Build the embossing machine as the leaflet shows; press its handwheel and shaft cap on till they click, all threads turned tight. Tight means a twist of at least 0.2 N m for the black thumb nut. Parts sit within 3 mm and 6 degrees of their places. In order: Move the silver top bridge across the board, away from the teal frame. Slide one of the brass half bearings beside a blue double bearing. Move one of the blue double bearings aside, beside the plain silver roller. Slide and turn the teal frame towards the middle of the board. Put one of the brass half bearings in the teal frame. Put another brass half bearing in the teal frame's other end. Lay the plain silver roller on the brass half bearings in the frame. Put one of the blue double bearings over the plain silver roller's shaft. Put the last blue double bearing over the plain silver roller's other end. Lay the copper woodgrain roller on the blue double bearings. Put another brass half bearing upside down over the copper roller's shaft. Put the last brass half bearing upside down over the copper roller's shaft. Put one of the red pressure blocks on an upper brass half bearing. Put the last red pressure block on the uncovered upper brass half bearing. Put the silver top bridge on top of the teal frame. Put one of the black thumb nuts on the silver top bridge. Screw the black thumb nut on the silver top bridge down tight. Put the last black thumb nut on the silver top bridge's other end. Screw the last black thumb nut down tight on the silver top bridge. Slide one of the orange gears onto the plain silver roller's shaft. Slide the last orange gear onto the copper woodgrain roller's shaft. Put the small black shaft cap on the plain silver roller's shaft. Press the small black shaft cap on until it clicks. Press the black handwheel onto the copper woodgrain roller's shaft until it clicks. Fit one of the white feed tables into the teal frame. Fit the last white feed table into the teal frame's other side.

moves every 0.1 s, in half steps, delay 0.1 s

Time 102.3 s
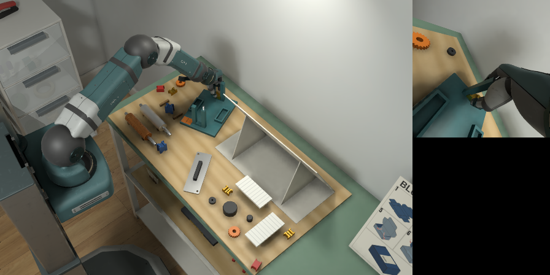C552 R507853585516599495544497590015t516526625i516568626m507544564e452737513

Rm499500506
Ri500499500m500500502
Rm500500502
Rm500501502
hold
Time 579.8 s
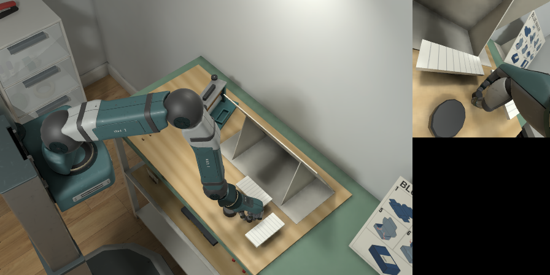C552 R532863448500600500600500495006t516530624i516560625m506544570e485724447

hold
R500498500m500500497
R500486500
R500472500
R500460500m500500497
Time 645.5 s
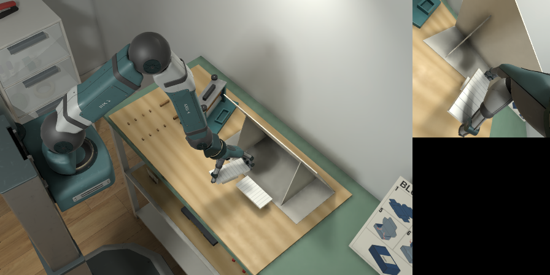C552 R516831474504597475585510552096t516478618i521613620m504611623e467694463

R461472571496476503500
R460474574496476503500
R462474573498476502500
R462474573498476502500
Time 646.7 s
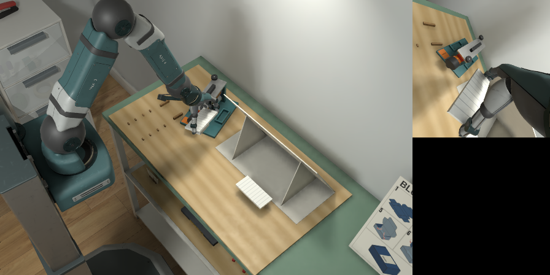C552 R495817518515595473548517586096t515477618i522612621m504611623e446682481

R524516571506494497500
R532522570507498495500
R534522569509498494500t500520506i499485504m500488502
R536522567509498494500
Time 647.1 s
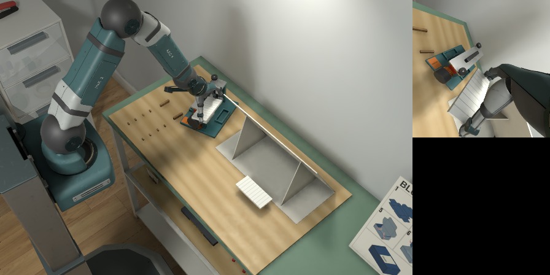C552 R501820532518596478545512588096t515477618i522612621m504611623e448687488

R535522565507500495500
R532520558508500497500
R528518548508500497500
R527516538508502497500
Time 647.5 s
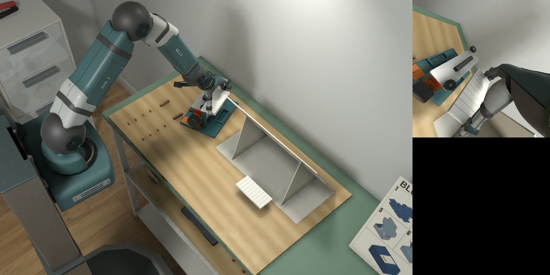C552 R509825545521596482545506589096t515477618i522612620m504611623e453696495

R525514530506502497500
R523514527506502497500
R522516523506502497500
R521518519504504499500t501520506
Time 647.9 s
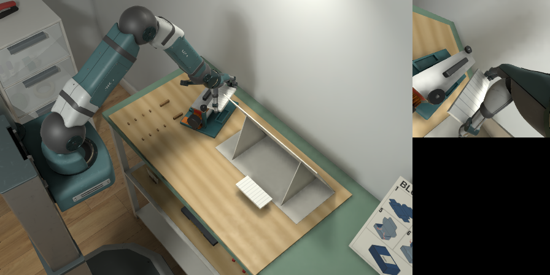C552 R514828552523596486546502589096t515477618i522612620m504611623e456702499

R519520517504504501500
R514522514502504502500
R512522508502504502500
R505520505
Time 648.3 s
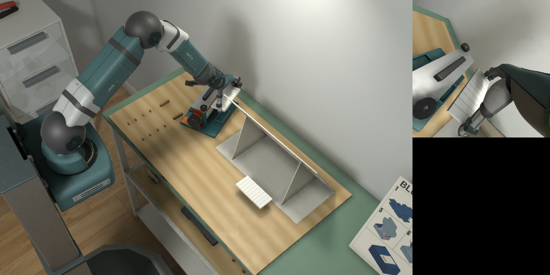C552 R518833555521597487549501587096t516477618i522612620m504611623e458707501

R501516504
hold
R500502500
hold
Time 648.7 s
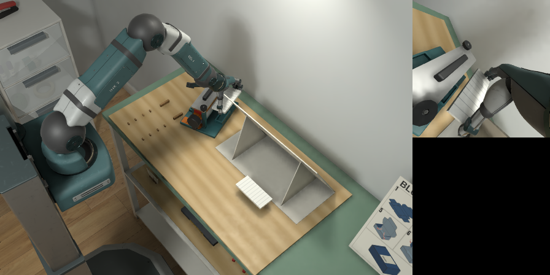C552 R518835556521597488549500587096t516477618i522612620m504611623e460710502

Rt498519505i499486504m500487501
hold
hold
hold
R496508503500500502500
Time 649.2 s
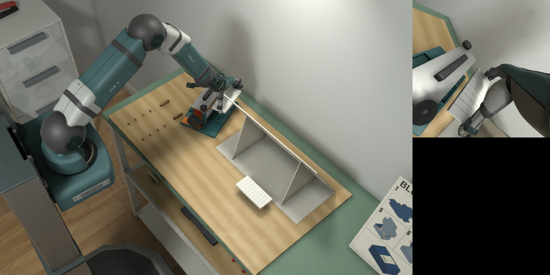C552 R518835556521597488549500587096t516478618i521612620m504611623e460710502

R494520503
R493530505
R491534506500498500500
R491534508
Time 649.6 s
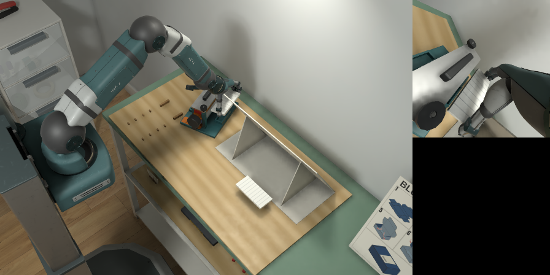C552 R517840557520597488549501587096t516478618i521612620m504611623e460713503

R489536508500498500500
R489532506
R491528506t497518505m501486503
R493518505502500500500
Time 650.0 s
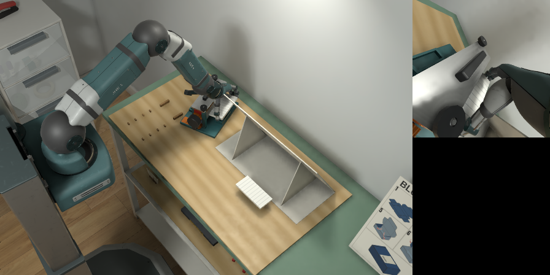C552 R515847558520597488548501588096t516478618i521612620m504611623e461719506

R494512503
R496508501
R498506500
hold
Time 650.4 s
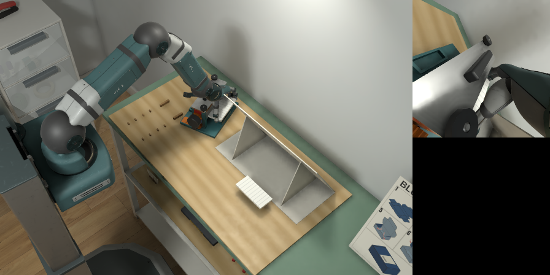C552 R514850558520597489548500588096t515478618i521612620m504611623e462721507

R500502498
R502502500
hold
R500500502
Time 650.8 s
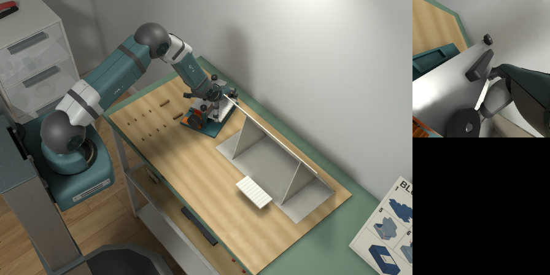C552 R514851558520597489548500588096t515478618i521612620m504611623e462722507

R498500502
R498502500
R498502500
R500506500t498517505m500486502
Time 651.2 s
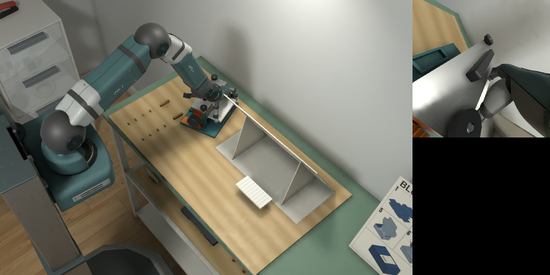C552 R514851558520597489548500588096t515478618i521612620m504611623e462722507

R500506500
R500504500
hold
hold
R500502500
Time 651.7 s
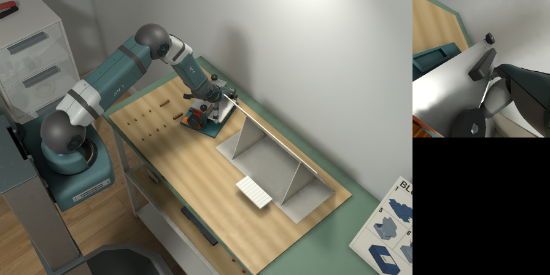C552 R514852559520597489548500588096t515478618i521612620m504611623e462723507

R500506500
R500508500
R500508500
hold
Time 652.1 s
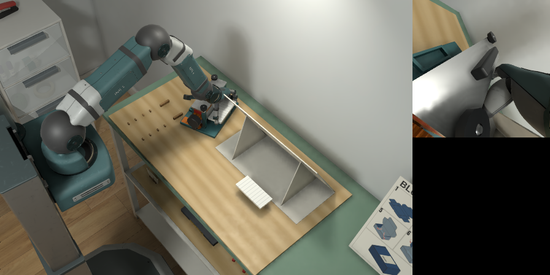C552 R514853558520597489548500588096t515478618i521612620m504611623e462724508

hold
Rt499513505i500489504m500490502
Rt500504502i500496502m500497501
Rt500499499i500501499m500501499
Rt500498499i500503498m500503498
R500502500t501496496i500505496m500505496
Rt500494495i500508494m500510492
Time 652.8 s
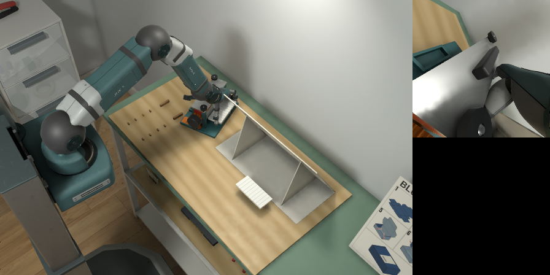C552 R514853558520597489548500588096t515475617i521614619m504613622e462724508

Rt500496496i500506496m500508494
Rt500500499i500503498m501504497
Rt500502501
Rt500502501
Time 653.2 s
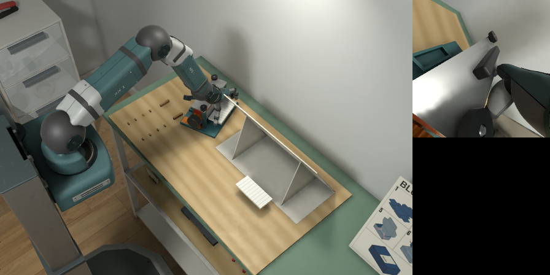C552 R514854559520597489548500588096t514471613i521621614m504622615e462724508

hold
Rt501500500
hold
R500498500
R502492498
R504482497
R506472497
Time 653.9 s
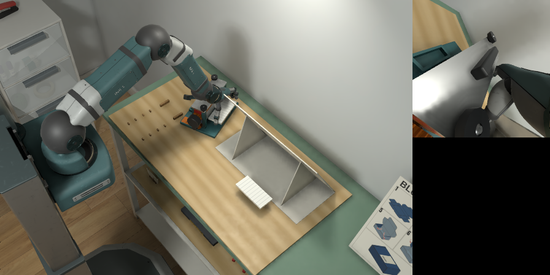C552 R514852558520597489548500588096t515473614i521621614m504622616e462724508

R508468497
R507468495500502500500
R507472495
R504482497
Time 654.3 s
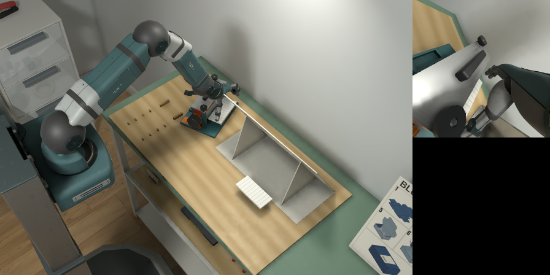C552 R516846558521597489549500587096t515473614i521621614m504622616e462719506

hold
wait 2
Ri500499501m500499501
Rt500503503i498496504m499485503
Rt502508506i496490507m500445494
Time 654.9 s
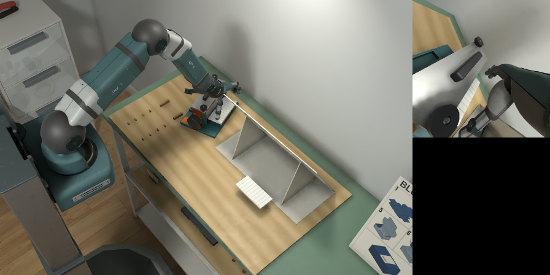C552 R516845557520597488549500587096t515473614i521621614m504621616e461717505

Rt501512508i495487508m501431473
Rt502512506i496488506m502446460
Ri498493503
Rt499504501
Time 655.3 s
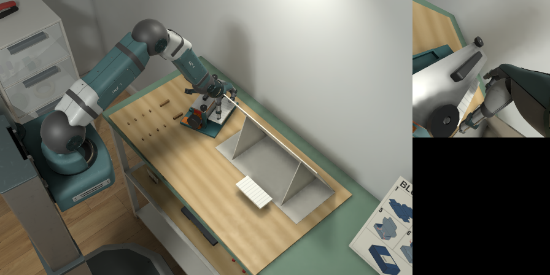C552 R516845557520597488549500587081t516484622i516609623m505551592e461717505

Rm500498493
Rm500499495
Rt499500500
hold
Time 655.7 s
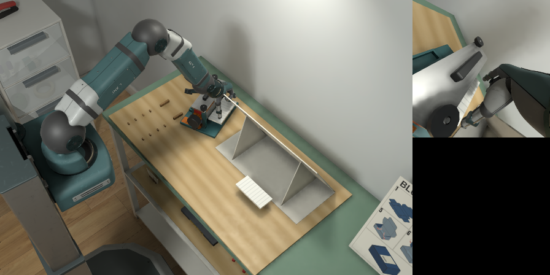C552 R516845557520597488549500587071t516488623i515605624m506544576e461717505

hold
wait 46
R493490493t500504501i500498501
R483478483502500500500t500511502i500488502
R473464472504500497500
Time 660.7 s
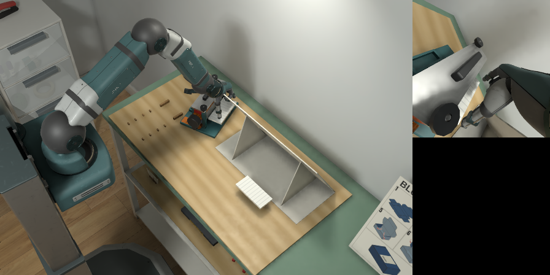C552 R515843557521597489549500587068t515490623i515603624m506543574e461716505

R465456463504502497500t500507501i500495500
R458450454504502497500t500505500i500498499
R454448445504504499500i500497500
R451448435506508501500t500501500i500499500
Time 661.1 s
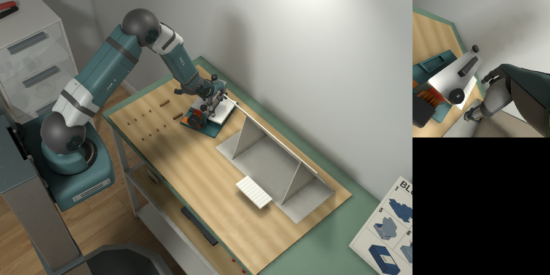C552 R507834549523597491550496587053t515500625i515593625m506543574e457705501

R453454425507512503500t500507501i500492501m500500499
R464466417507518505500t499500500i499500500m501500500
R477480411505522507500t500508500i500493500m500500499
R493498408506526509500t501515500i501486500m500500497
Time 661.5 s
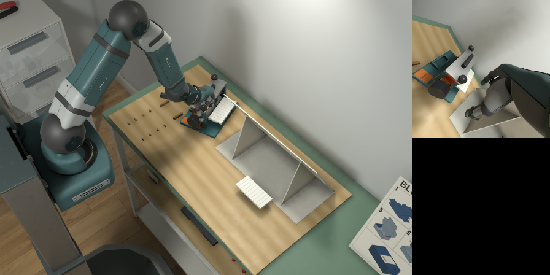C552 R498825533520598494559493580048t515504625i515589626m506543574e452693493

R507512406506530509500t501519499i501481499
R523522407504532510500t500493499i500508499m500500501
R533528407503532508500m500500503
R544532410501530506500
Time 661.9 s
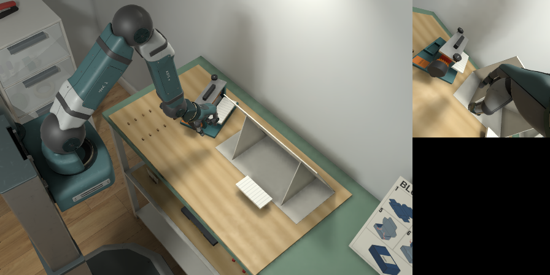C552 R499828514512599494575494565035t515512625i515582626m506543573e455691485

R552534412501528504500i500505500
R561534417498524502500t500498500
R566534420498522500500
R568534422498520500500
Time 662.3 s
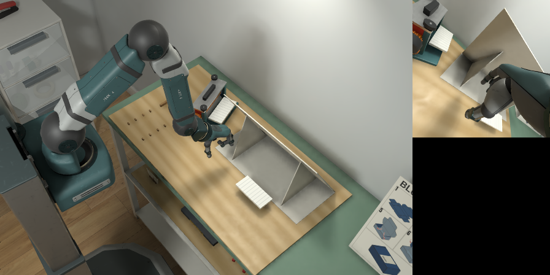C552 R510835497508599493587496550050t515503624i515591625m506544574e465696477

R568534422496520499500
R566532424496518501500
R565530428496516501500
R561526439496512501500
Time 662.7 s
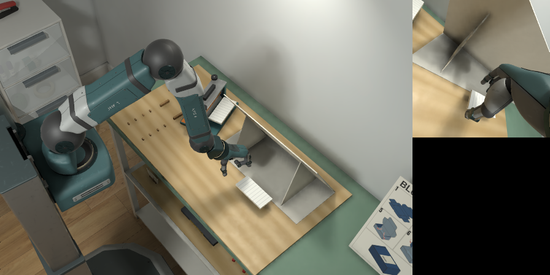C552 R524842481506599490593498537050t515502624i515591625m506544574e473704469

R554522448496510501500
R544518462
R534512474498504500500
R518506487
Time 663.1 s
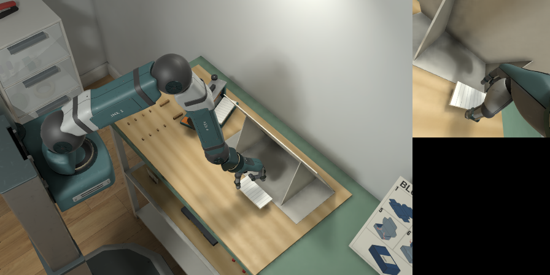C552 R534847472505599487595499531050t515502624i515591625m506544574e478710462

hold
hold
R500498498
hold
hold
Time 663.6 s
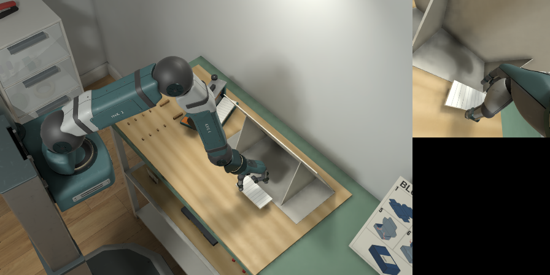C552 R536847471505599487595499531050t515502624i515591625m506544574e479711461

hold
R500512498
R501524496
R503532493
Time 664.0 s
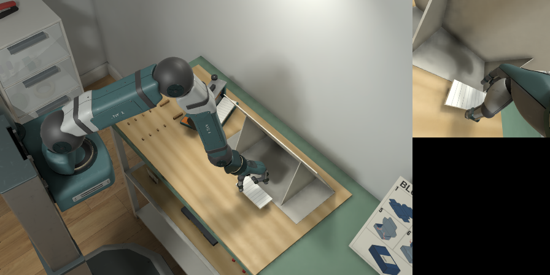C552 R536849470505599487595499531050t515502624i515591625m506544574e479712461

R503530495500502500500
R501526496
R500520498
R500512498
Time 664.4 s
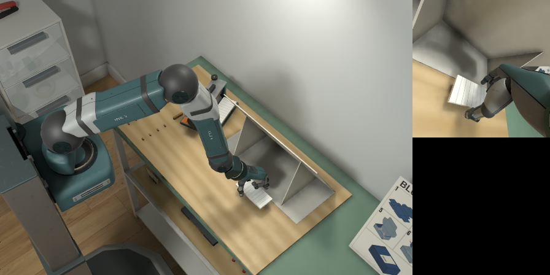C552 R536854469504599487595500530050t515502624i515591625m506544574e482717461

R500504500
hold
Rt500506500i500495500
hold
Rt500505500i500496500
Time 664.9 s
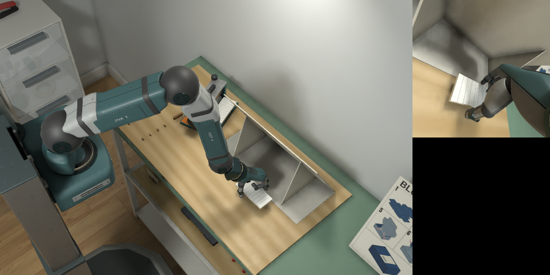C552 R536855469505599487595500530048t515504624i515590625m506544574e483718461

Rt500505500i500495500
Rt500505500
Ri500495500
Rt500501500i500498500
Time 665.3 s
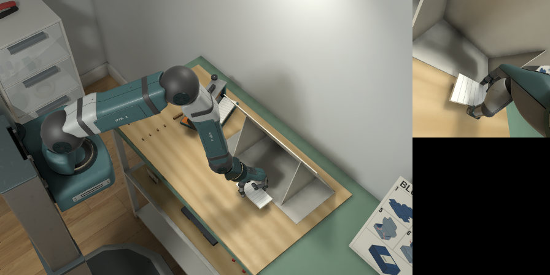C552 R536855469505599487595500530039t515510624i515584625m506544574e483718461

Rt500502500i500497500m500500498
Rt500503500i500497500m500500497
Rm500500497
Rm500500497
hold
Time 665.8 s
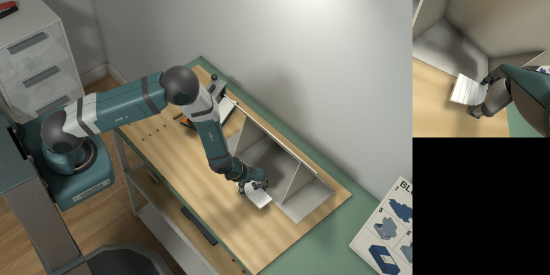C552 R536855469505599487595500530038t515510624i515584625m506544571e483718461

hold
R500500502491488497500
R498500502485478494500
R496502503481474493500
R496502503480474491500
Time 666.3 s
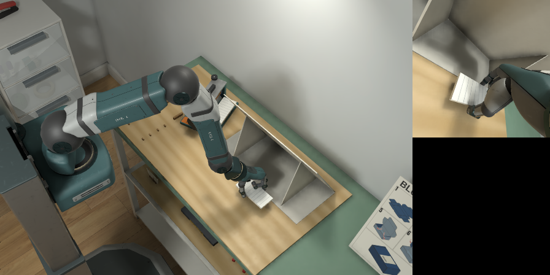C552 R536855469508598482593500537038t515510624i515584625m506544570e483719461

R496502503480474489500
R496500503482474489500t500503500i501496500m500500499
R496500503482474487500
R496502503482476487500
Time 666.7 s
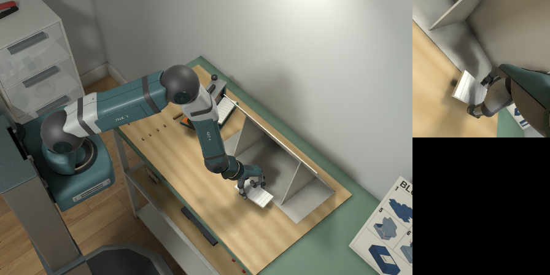C552 R536856469519594471584500554037t515511624i515583626m506544570e483719463

R496502503481476485500t500503500i500497500
R496502503481476483500
R494502501481478483500
R494504501483480481500
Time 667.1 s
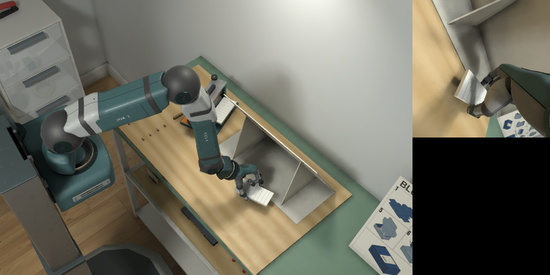C552 R536856470535586463573500569037t515511624i515582626m506544569e483722464

R496504501482480479500
R496504501483482481500
R496502501490490488500
R498500500
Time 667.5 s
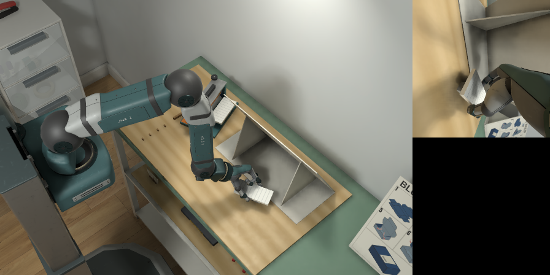C552 R536856470552575459562500578037t515511624i515582626m506544569e484726465

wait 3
Rt500501500i500499500
Rt500499500i500501500
Rt500497500i500503500
Rt500494500i500505500
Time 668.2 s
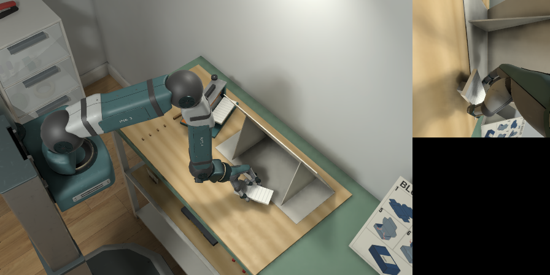C552 R535856470554573458561500579037t515511624i515583626m506544569e485727466

Rt500490500i500510500m500500502
Rt500492500i500508500m500500504
Rm500500504
Rm500500503
